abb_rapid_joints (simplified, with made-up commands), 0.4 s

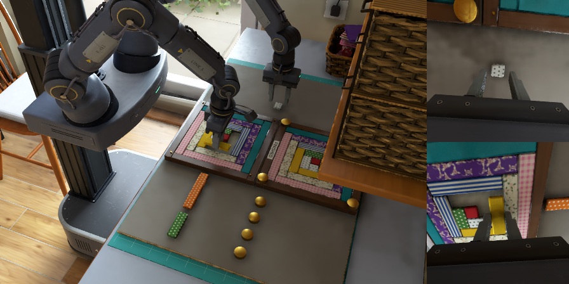R joints -21 48 -8 99 -17 45 30, 448 -82 802, -9 0 -100, 0 -100 0, 24. L joints 2 53 6 81 -32 51 -67, 559 189 788, 0 0 -100, -100 0 0, 40. Torso joints 470. Camera 785 -948 1716, -27 66 -70, 93 37 -1
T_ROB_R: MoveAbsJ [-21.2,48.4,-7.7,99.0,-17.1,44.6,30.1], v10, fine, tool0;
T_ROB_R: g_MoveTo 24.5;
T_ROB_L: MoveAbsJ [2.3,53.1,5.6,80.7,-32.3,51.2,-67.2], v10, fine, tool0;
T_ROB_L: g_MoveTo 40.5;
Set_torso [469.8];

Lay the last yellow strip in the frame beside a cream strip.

T_ROB_R: MoveAbsJ [-20.9,50.0,-8.1,98.5,-17.6,42.7,30.1], v40, fine, tool0;
T_ROB_R: g_MoveTo 0.0;
T_ROB_L: MoveAbsJ [2.6,54.8,5.1,80.5,-32.7,49.6,-66.9], v40, fine, tool0;
